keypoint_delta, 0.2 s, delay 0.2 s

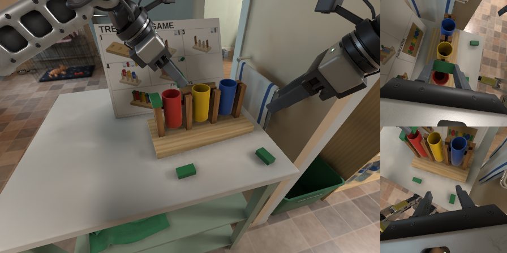R 181 184 289, -45 82 36, 63 0 78, 58. L -28 183 387, 55 81 21, 32 4 -95, 46. Base. Camera 378, 0 67 75, 100 0 0

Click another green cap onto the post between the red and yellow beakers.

R500500500 L518521508497500510501504486 B500500500
